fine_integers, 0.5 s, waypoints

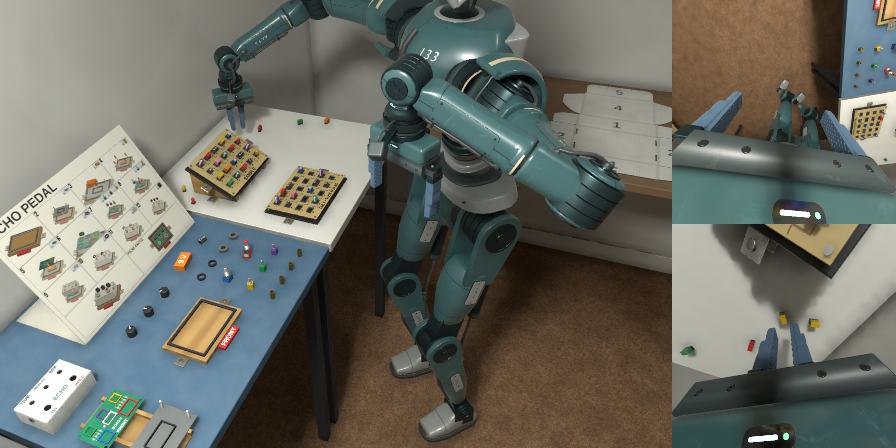R 460 -509 912, 0 -1 -100, 100 7 0, 19. L 292 338 1208, 0 0 -100, 43 -90 0, 110. Base. Camera 618 1064 1817, -21 -73 -65, -95 31 -4
45983,-50905,91153,21411,22857,-117,1887,29222,33769,120836,-30603,-6937,-67,11000,0,0,0

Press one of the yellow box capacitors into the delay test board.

46494,-51027,89382,20978,23207,-74,1886,29216,33765,120892,-30603,-6943,-78,11000,-1,-6,-2
